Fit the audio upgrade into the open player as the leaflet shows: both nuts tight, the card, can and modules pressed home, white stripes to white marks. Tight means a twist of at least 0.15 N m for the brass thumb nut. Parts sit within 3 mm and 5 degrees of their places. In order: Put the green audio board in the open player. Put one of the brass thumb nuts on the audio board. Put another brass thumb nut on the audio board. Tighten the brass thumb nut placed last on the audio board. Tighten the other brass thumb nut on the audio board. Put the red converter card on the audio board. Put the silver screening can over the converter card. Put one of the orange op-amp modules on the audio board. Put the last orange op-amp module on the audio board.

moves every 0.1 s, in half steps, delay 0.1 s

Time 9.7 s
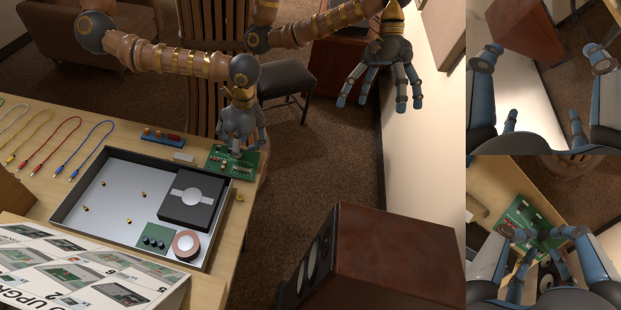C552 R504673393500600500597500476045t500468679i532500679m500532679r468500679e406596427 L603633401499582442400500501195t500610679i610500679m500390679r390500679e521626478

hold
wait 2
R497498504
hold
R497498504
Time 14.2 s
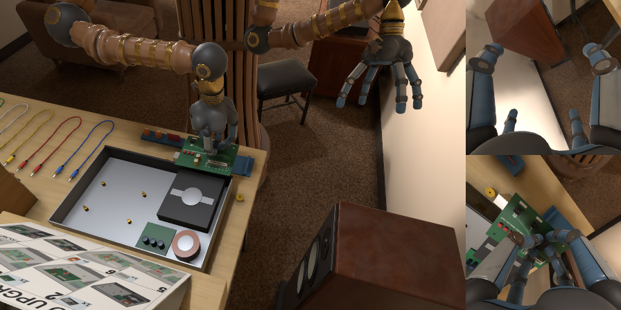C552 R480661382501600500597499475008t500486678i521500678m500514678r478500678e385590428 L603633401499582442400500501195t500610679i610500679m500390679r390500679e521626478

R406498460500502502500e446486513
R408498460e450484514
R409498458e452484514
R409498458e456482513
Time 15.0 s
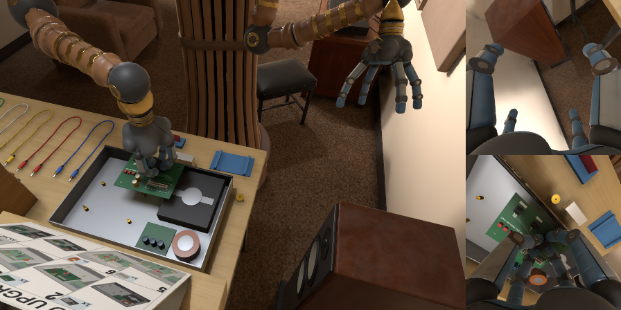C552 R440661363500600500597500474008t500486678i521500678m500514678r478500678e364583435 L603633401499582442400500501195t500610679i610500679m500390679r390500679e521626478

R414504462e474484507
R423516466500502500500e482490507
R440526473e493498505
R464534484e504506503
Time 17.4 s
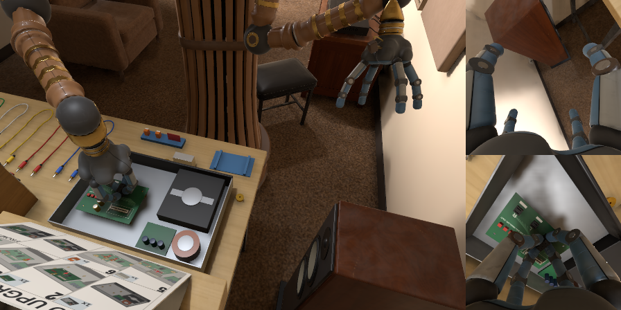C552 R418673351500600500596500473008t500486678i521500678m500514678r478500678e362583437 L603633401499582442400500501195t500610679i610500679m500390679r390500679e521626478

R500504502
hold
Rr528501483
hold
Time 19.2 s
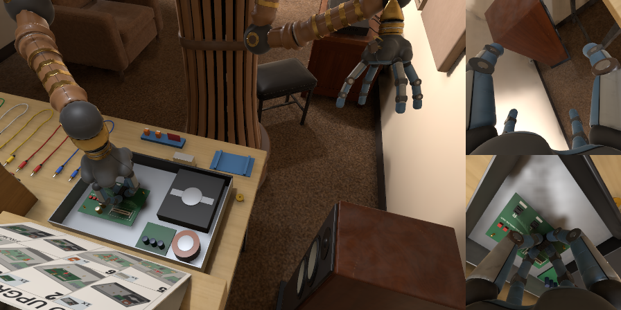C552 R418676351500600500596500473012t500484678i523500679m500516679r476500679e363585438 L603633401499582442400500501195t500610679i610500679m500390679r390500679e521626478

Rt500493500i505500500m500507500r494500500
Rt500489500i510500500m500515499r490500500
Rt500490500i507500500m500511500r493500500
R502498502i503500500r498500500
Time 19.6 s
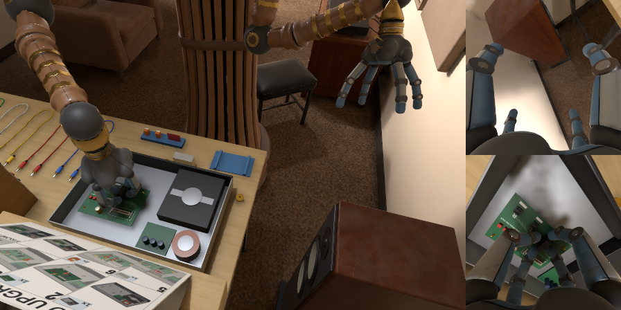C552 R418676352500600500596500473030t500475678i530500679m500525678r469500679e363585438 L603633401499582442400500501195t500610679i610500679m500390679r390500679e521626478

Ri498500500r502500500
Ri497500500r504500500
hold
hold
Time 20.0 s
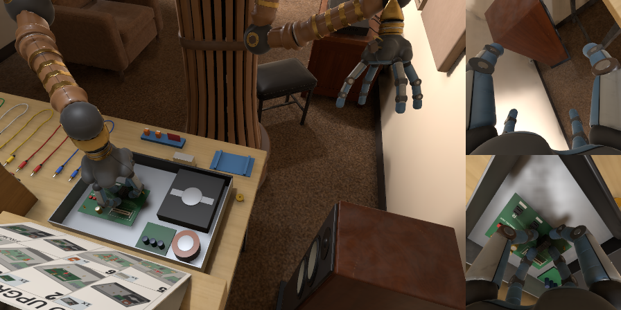C552 R418676352500600500596500473037t500472678i530500679m500529679r470500679e363585438 L603633401499582442400500501195t500610679i610500679m500390679r390500679e521626478

hold
R500478502
R500456502500498500500
R501442504500484500500
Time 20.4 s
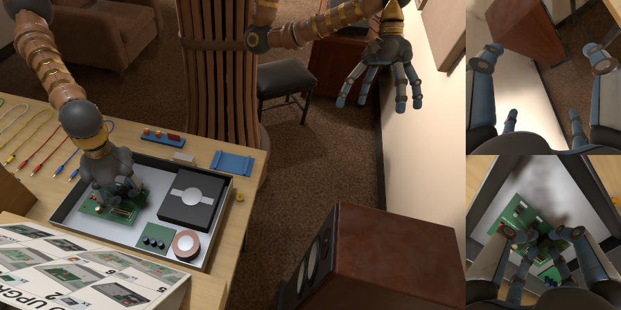C552 R418673351500600500596500473037t500472678i529500679m500529679r471500679e362584438 L603633401499582442400500501195t500610679i610500679m500390679r390500679e521626478

R503442507500470500500e480466488
R505448517500466500500e477466491
R507456524502468498500
R507474518502480498500
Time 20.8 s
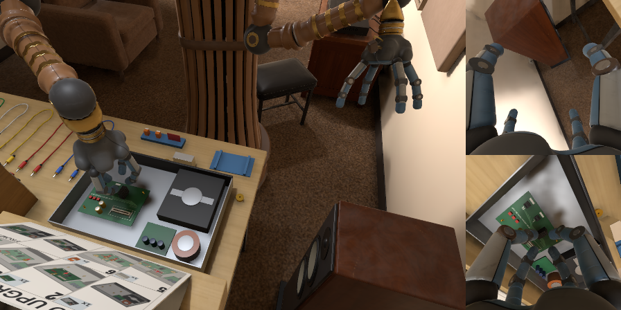C552 R419661355500600500600500497037t500472678i529500679m500529679r471500679e356577437 L603633401499582442400500501195t500610679i610500679m500390679r390500679e521626478

hold
hold
R502500502500500500500
hold
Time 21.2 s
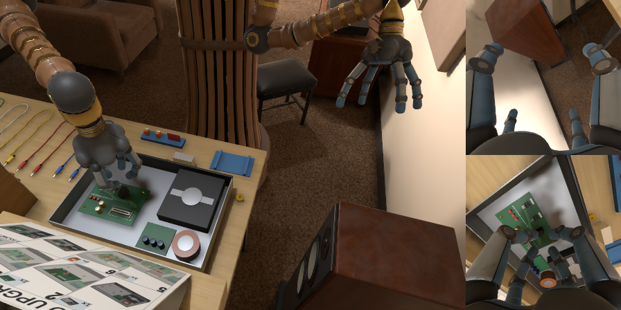C552 R419660355500600500600500500037t500472678i529500679m500529679r471500679e355576437 L603633401499582442400500501195t500610679i610500679m500390679r390500679e521626478

Rt500499501i501500500r499500501
R500496502t500488505i517500505m500512504r483500505
Rt500462508i556500507m500538507r444500507
Rt500441504i594500492m500563504r406500491
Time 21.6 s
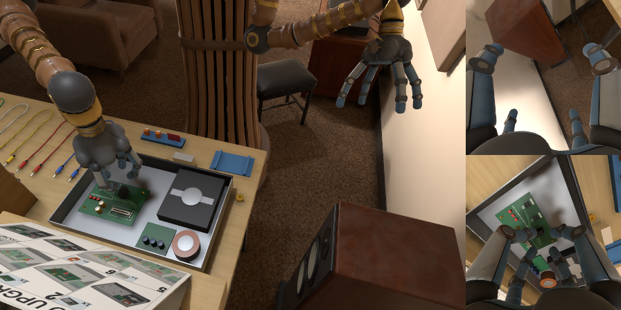C552 R419660355500600500600500500068t500455684i550500685m500543683r450500685e355576437 L603633401499582442400500501195t500610679i610500679m500390679r390500679e521626478

Rt500440496i590500477m500566496r410500477
Rt500459493i555500476m500545493r445500477
Rt500477494i523500485
Ri513500490m500507497r487500490
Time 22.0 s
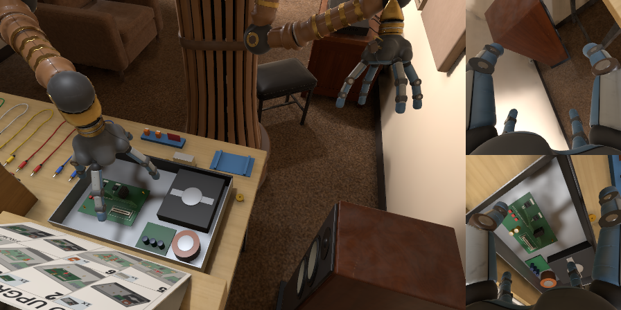C552 R419660355500600500600500500195t500392680i637500664m500608680r363500665e355576437 L603633401499582442400500501195t500610679i610500679m500390679r390500679e521626478

hold
Ri506500495
R502494502t500508500m500498500r497500498
R502472502t500514500i501500499m500492500
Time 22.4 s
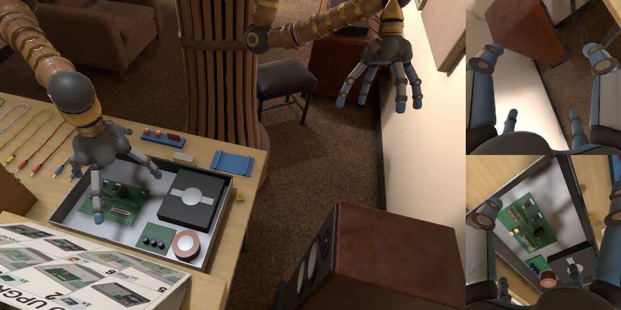C552 R419660355500600500600500500195t500391679i646500658m500609679r354500658e355576437 L603633401499582442400500501195t500610679i610500679m500390679r390500679e521626478

R502444502t500512500m500488500
R500420500t500509500m500489500
R502408502502498500500t500506500m500489500e488458481
R512400502502492502500t500505500m500489500e494448470
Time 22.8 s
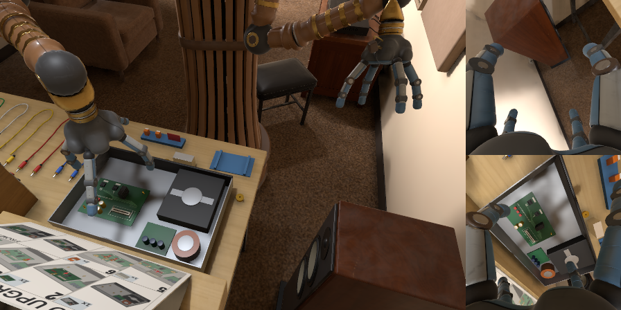C552 R419644355500600500600500500169t500406679i646500657m500594679r356500659e352570436 L603633401499582442400500501195t500610679i610500679m500390679r390500679e521626478

R527402499504484503500t500505500m500489500e506448460
R555422499505478503500t500506500m500489500e529456449
R582446499505476503500t500507500m500489500e552466439
R600472499505476505500t500508500m500489500e566476436
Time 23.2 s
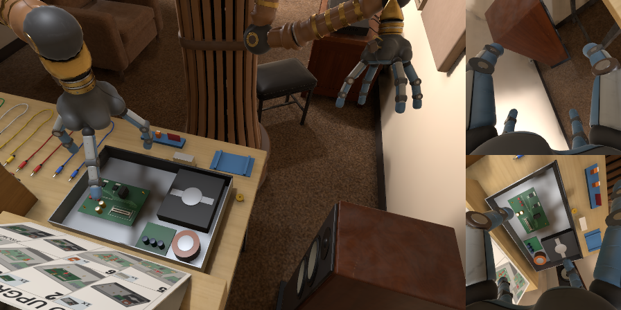C552 R430627355498600502599502515147t500414679i646500657m500580679r356500659e357561426 L603633401499582442400500501195t500610679i610500679m500390679r390500679e521626478

R606490500505478503500t500508500m500489500e576484438
R606498500505478503500t500508500m500489500
R606498500504476503500t500508500m500488500
R606498500504476503500t500508500m500488500
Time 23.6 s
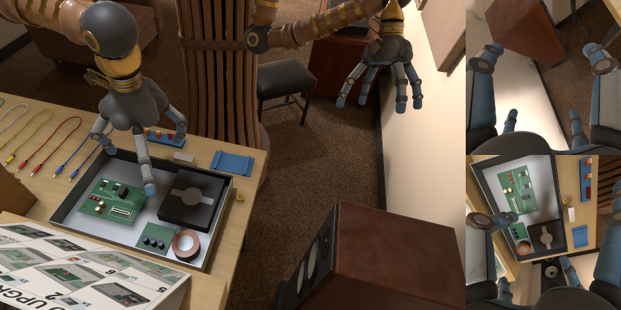C552 R450626354494600505595504530126t500423679i646500657m500568679r356500659e369558417 L603633401499582442400500501195t500610679i610500679m500390679r390500679e521626478

R604498499505476503500t500508500m500488500e593486454
R604498499506476501500t500510500m500487500e594484458
R604498499504478501500t500512500m500487500e598484463
R604498499504478501500t500512500m500487500e603486468
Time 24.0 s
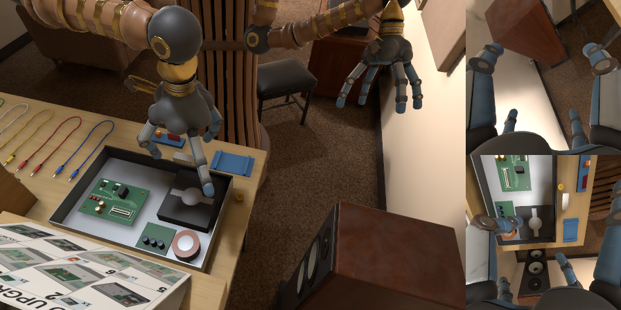C552 R476626354491599509587504549095t500437679i646500657m500551679r356500659e395554405 L603633401499582442400500501195t500610679i610500679m500390679r390500679e521626478

R604500501504476501500t500513500m500487500e608486473
R602510501504476501500t500513499m500487499e610490482
R594524499504478501500t500513499m500486499
R573552501504478501500t500513500m500488500
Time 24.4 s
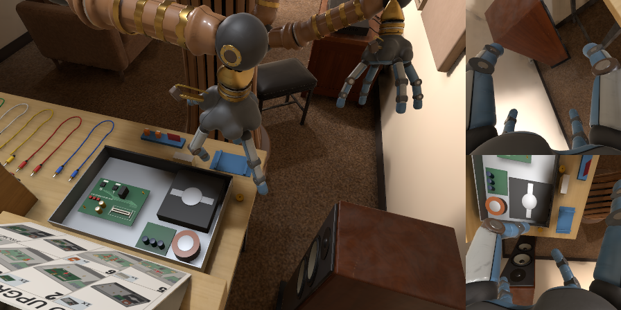C552 R498629354487598512577503564062t500453679i646500657m500535679r356500659e419552401 L603633401499582442400500501195t500610679i610500679m500390679r390500679e521626478

R549578502504478501500t500511500m500495500
R522596501504480499500t500511500m500496500
R504602501502482498500t500512500e541538517
R493604503500490500500t500505497i498500502m500488495r500500499e535538518
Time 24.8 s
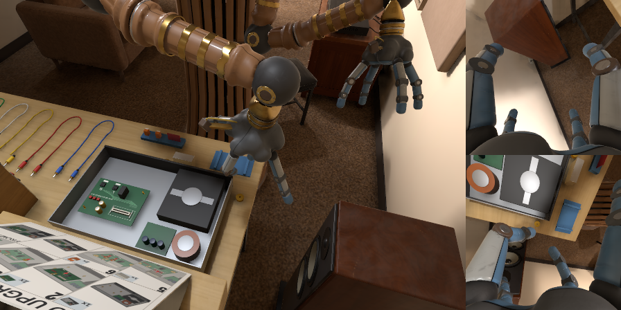C552 R506648354484598514566500575040t500469679i646500657m500528679r356500659e433559404 L603633401499582442400500501195t500610679i610500679m500390679r390500679e520626478

R493602503t500501500i501500500m500499500r498500498e536542522
R495600503t500501500m500499500r498500498e538542524
R496592501t500511496i497500503m500488494r499500499e540538525
R496576501t500500501i499500500m500502501r496500497e538532522
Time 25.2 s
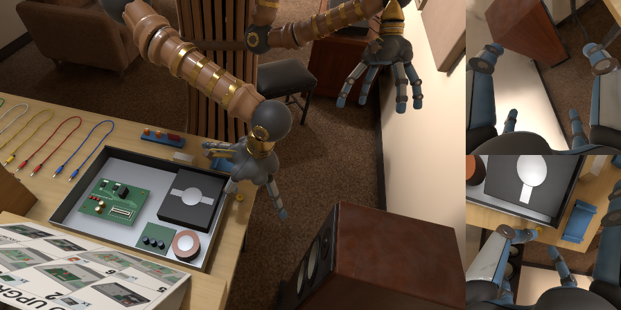C552 R505668354484598515565499576033t500472678i646500658m500524678r358500661e440565407 L603633401499582442400500501195t500610679i610500679m500390679r390500679e521626478

R495556503t500499500m500501500e533522519
R495530503t500497503i503500497m500509504e520512510
hold
hold
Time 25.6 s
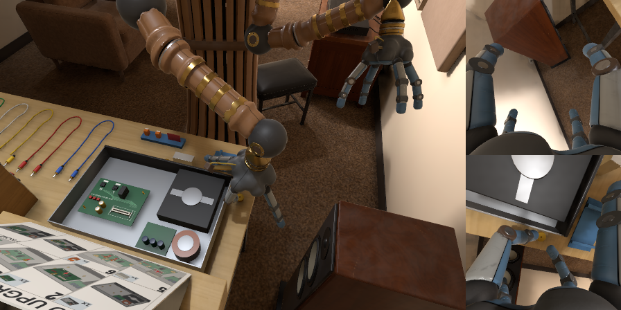C552 R505678354484598514565500576033t500473679i642500661m500525678r354500658e446570411 L603633401499582442400500501195t500610679i610500679m500390679r390500679e521626478

R498498502
Ri505500496
hold
Ri502500498
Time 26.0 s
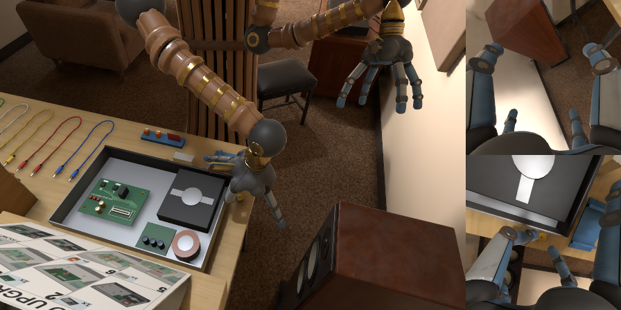C552 R505678353484598514565500576034t500473679i646500658m500526679r354500658e446570411 L603633401499582442400500501195t500610679i610500679m500390679r390500679e521626478

hold
R495498503
hold
R495498503
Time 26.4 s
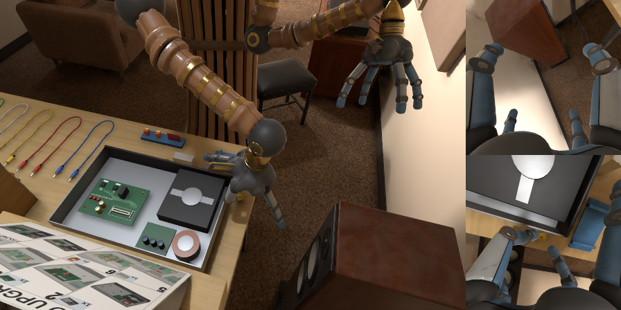C552 R505678353484598514565500576034t500473679i646500658m500526679r354500658e445571411 L603633401499582442400500501195t500610679i610500679m500390679r390500679e521626478

hold
hold
hold
R495512503
R493528503
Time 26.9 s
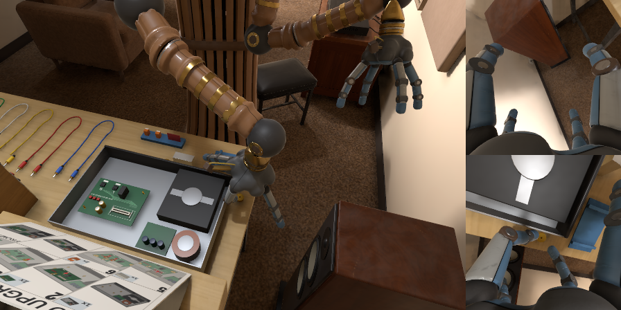C552 R505679353484598513565500576034t500473679i646500658m500526679r354500658e446571411 L603633401499582442400500501195t500610679i610500679m500390679r390500679e521626478

R495530503
R499522504
R497512504
hold
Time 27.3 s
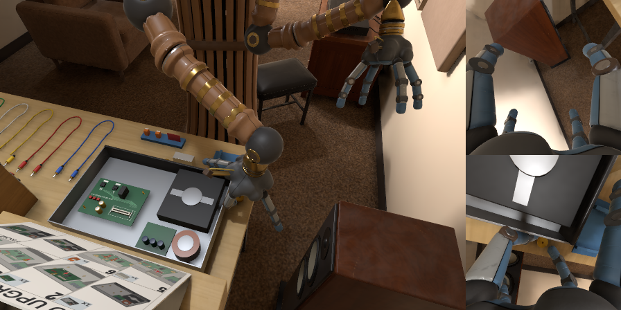C552 R504685354484598514565500576034t500473679i646500658m500526679r354500657e450573413 L603633401499582442400500501195t500610679i610500679m500390679r390500679e521626478

R498498502
hold
hold
Rt500503500m500497500
Rt500505500m500495500
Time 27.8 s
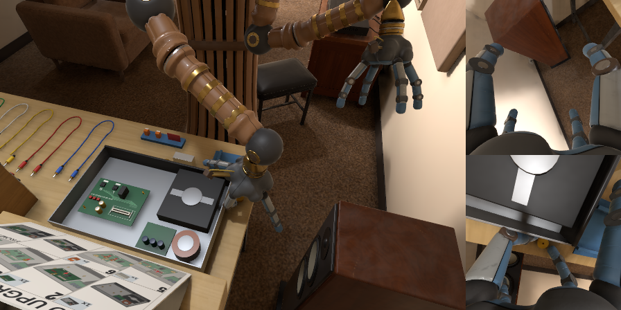C552 R504685353484598514565500576033t500474679i646500658m500526679r354500657e450573413 L603633401499582442400500501195t500610679i610500679m500390679r390500679e521626478

Rt500505500m500495500
Rt500505500m500495500
Rt500505500m500495500
Rt500503500m500494500
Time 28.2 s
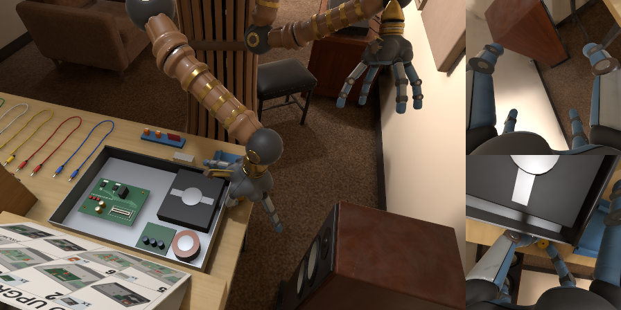C552 R504685353484598514565500576021t500480680i646500658m500521680r354500657e450573413 L603633401499582442400500501195t500610679i610500679m500390679r390500679e521626478

Rt500503498m500495497r501500501
Rt500507496i495500504m500490494r506500505
Rt500511494i492500506m500485491r507500506
Rt500511494i492500506r508500506
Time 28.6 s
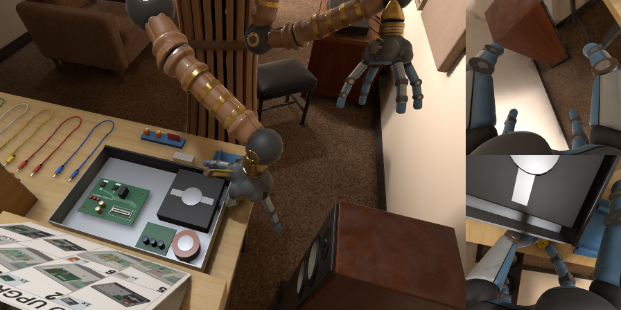C552 R504685353484598514565500576019t500481679i641500661m500519679r359500661e450573413 L603633401499582442400500501195t500610679i610500679m500390679r390500679e521626478

Rt500511494i492500506r508500506
R497492504i492500506r508500506
R497482504i492500505r508500505
R497460504i492500505r508500505
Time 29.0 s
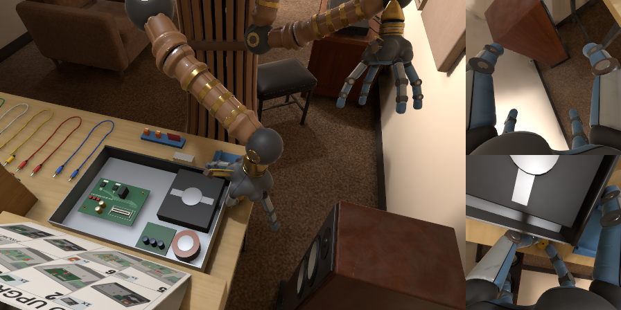C552 R504684353484598513565500576018t500481679i631500669m499519679r368500669e448573413 L603633401499582442400500501195t500610679i610500679m500390679r390500679e521626478

R495436503i492500505m501485492r508500505
R489412502500502498500i492500505r508500505e445468472
R477402503500506498500i491500504r509500505e432464472
R446416503500510498500i493500504r506500503e413474478
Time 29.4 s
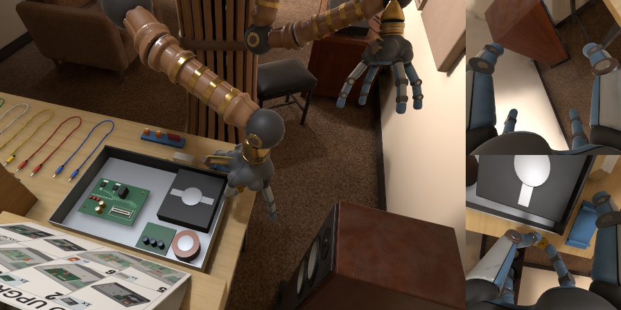C552 R502667353485598512567501574018t500481679i621500674m499519679r378500675e434567407 L603633401499582442400500501195t500610679i610500679m500390679r390500679e521626478

R418440503498512498500i494500503e396488489
R398468501498514498500r503500501e392500500
R389486501500516498500e396506511
R385498503500516498500e400510518
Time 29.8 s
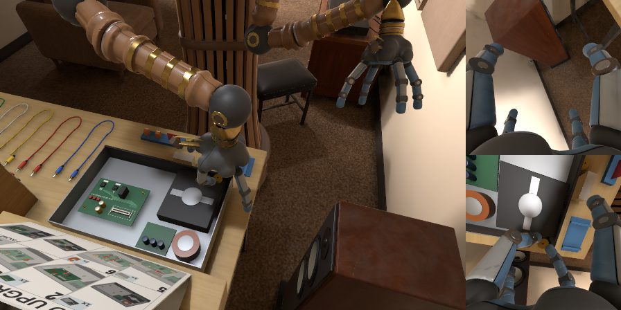C552 R482659353488599511574501567018t500481679i616500677m499519679r383500677e409566407 L603633401499582442400500501195t500610679i610500679m500390679r390500679e521626478

R387498503498514498500e403510525
R389498501498514498500e408508528
R389500503498514498500e414508531
R389500503498514498500e417506534
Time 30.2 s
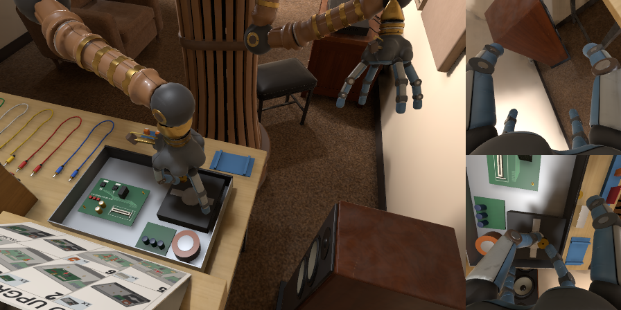C552 R458659353492599510581501559018t500481679i616500677m499519679r384500677e386568413 L603633401499582442400500501195t500610679i610500679m500390679r390500679e521626478

R391502502498514498500e423506537
R398510501498514498500e435508537
R410520502498512500500m502486492r501500500e450512534
R438532503498508500500e475514521
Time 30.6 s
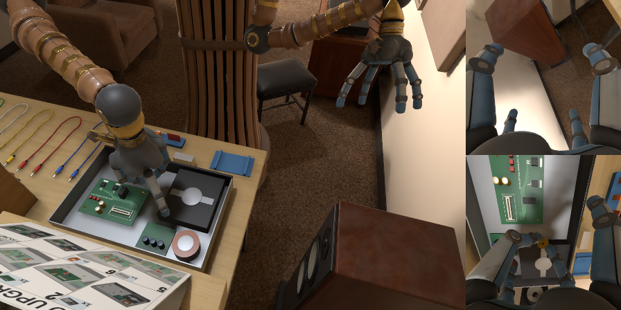C552 R436661353495599509586500550018t500481679i615500677m500519679r384500677e370570422 L603633401499582442400500501195t500610679i610500679m500390679r390500679e521626478

R467538503
R487528501
R500516502
R502506500
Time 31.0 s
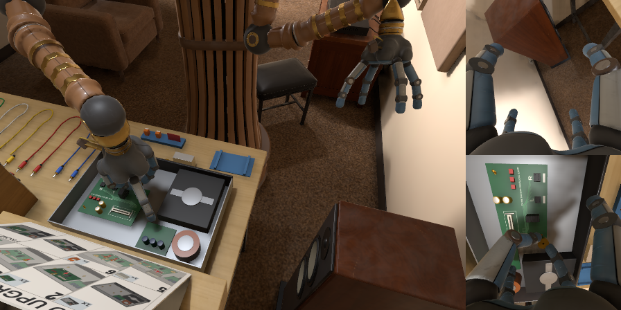C552 R431668353495599509587500549018t500481679i615500677m500519678r385500677e369573424 L603633401499582442400500501195t500610679i610500679m500390679r390500679e521626478

R502502502
hold
hold
R500498502
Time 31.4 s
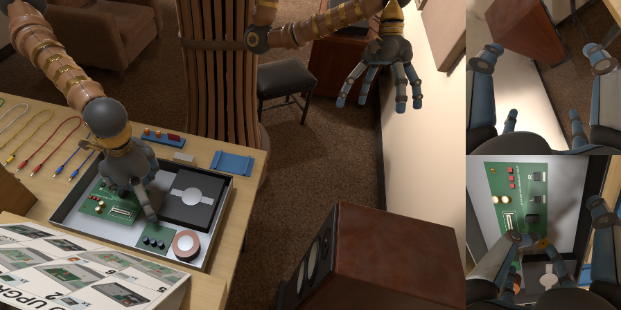C552 R431669353495599509587500549018t500481679i615500677m500519678r385500677e369573424 L603633401499582442400500501195t500610679i610500679m500390679r390500679e521626478

hold
hold
hold
R502498502
R504498501
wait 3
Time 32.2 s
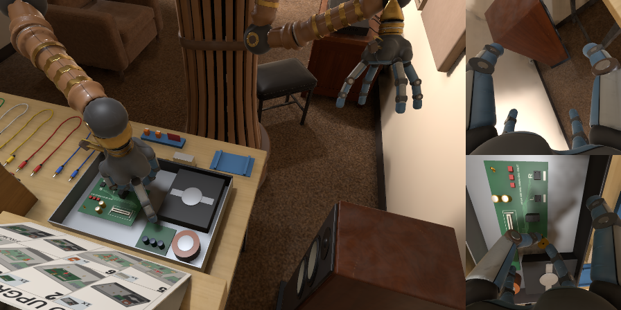C552 R432669353495599509587500549018t500481679i615500677m500519678r385500677e370573424 L603633401499582442400500501195t500610679i610500679m500390679r390500679e521626478

R499508504
R499518504
R499522504
R500520502
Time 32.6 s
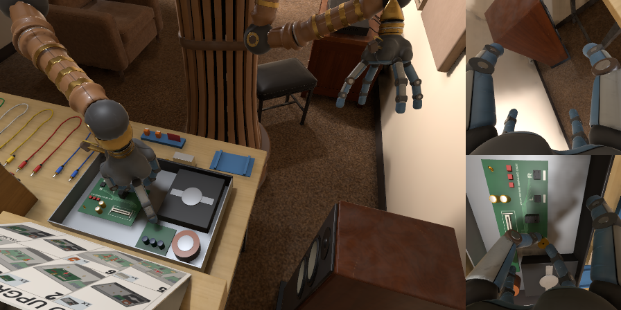C552 R431671353495599509587500549018t500481679i615500677m500519678r385500677e371575425 L603633401499582442400500501195t500610679i610500679m500390679r390500679e521626478

R500514502
R500508502
R500506502
R502506502
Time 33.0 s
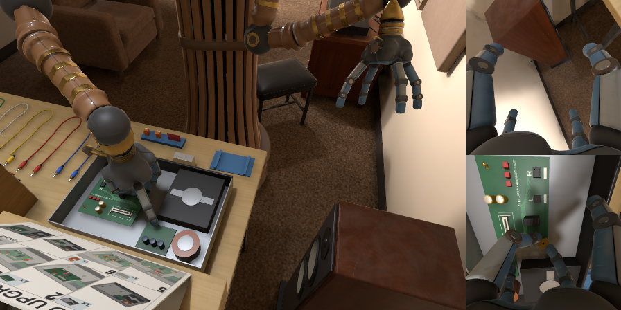C552 R431675353495599509587500549018t500481679i615500677m500519678r385500677e371576425 L603633401499582442400500501195t500610679i610500679m500390679r390500679e521626478

R500504502
R500502502
Rm500486493
hold
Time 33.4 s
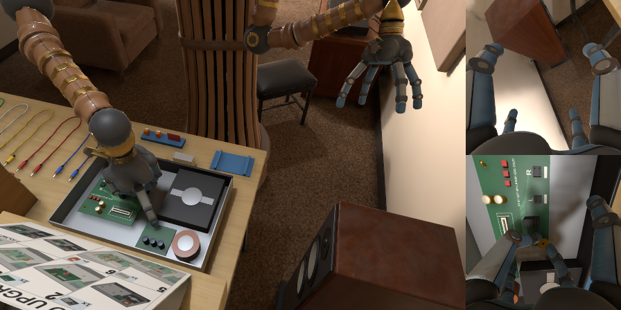C552 R431676353495599509587500549018t500481679i615500677m500519678r385500677e372577425 L603633401499582442400500501195t500610679i610500679m500390679r390500679e521626478

hold
Rt500505497m500493496
Rt500499500m501500500
Rm501501500
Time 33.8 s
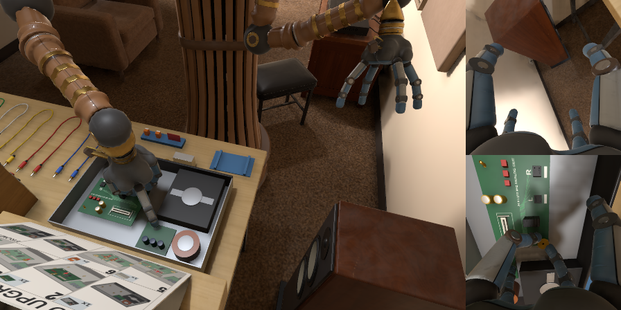C552 R431676353495599509587500549019t500481679i615500677m499520679r385500677e372577425 L603633401499582442400500501195t500610679i610500679m500390679r390500679e521626478

Rt500499500m501501500
Rt500498500m500502500
Rt500497499m500502499
Rt500497500i502500499r498500499
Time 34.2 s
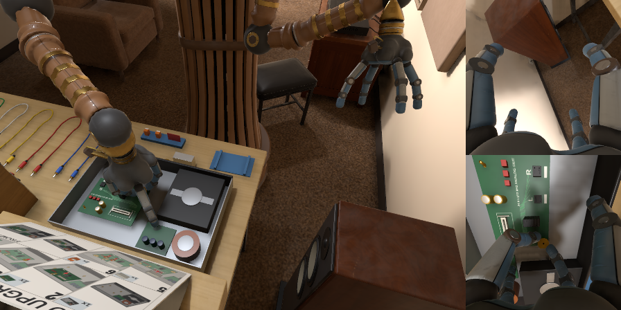C552 R431676353495599509587500549024t500479679i615500677m500522679r385500677e372577425 L603633401499582442400500501195t500610679i610500679m500390679r390500679e521626478

Ri515500492m500501500r486500493
Ri517500491r479500489
Ri519500488r483500490
Ri516500489m500501500r485500489
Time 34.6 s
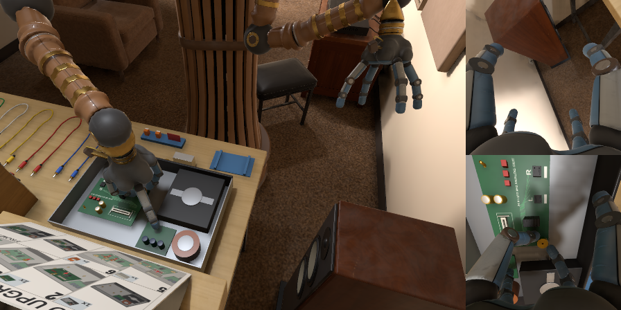C552 R431676353495599509587500549027t500476679i630500670m500523679r368500669e372577425 L603633401499582442400500501195t500610679i610500679m500390679r390500679e521626478

Rr489500491
Ri508500493
R501486506
R502462511r498500498
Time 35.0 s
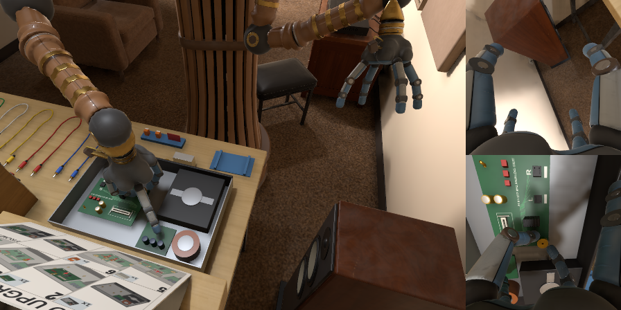C552 R431676353495599509587500549028t500476679i643500660m500524679r356500659e371576425 L603633401499582442400500501195t500610679i610500679m500390679r390500679e521626478

R500446518500510500500i502500498
R501450533500530502500e476492509
R503464546500542502500e476504519
R505476552500548502500e478516528
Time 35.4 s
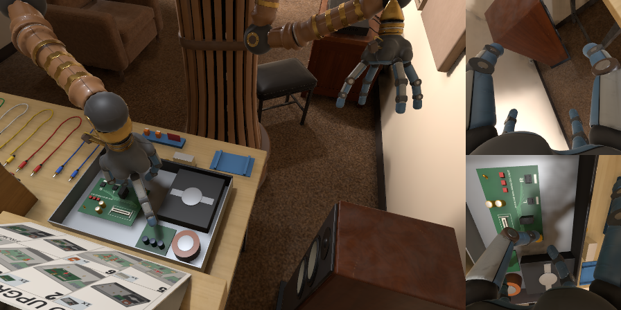C552 R431667357495600509592501540028t500476679i646500657m500524679r355500658e366575427 L603633401499582442400500501195t500610679i610500679m500390679r390500679e521626478

R507486557502550502500t500494500m500506500
R504494558502550502500t500489500m500511500
R504498558500550502500t500485500m500516500
R506498558500548502500t500483500m500518501
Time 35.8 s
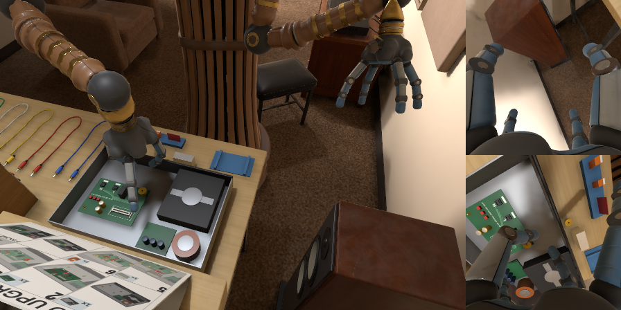C552 R432663370498600509600503498044t500468679i646500657m500531678r354500658e360582438 L603633401499582442400500501195t500610679i610500679m500390679r390500679e521626478

R506498560500548502500t500483500m500518501
R504500560498548502500t500483500m500518500
R504500558497548504500t500483500m500518500e492534547
R506498558499550504500t500483500m500518500e496534546
